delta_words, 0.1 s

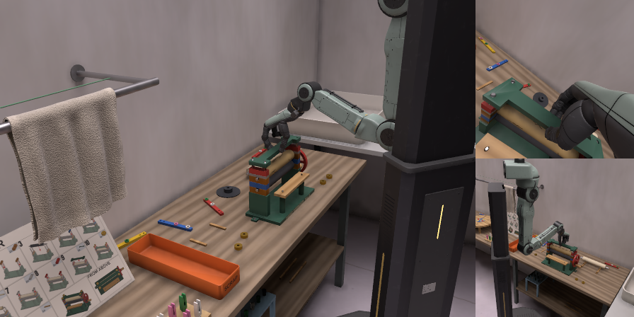R 128 630 1593, 0 100 0, -85 0 53, 25, tips 19 35 148, 28 79 150, 11 79 150, -13 48 73. Base. Camera 866, -1 39 92, 100 3 0

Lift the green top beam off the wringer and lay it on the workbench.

R up 26 tipaway 0 close 15t508553471i498469488m496472486r500501497 B500500500
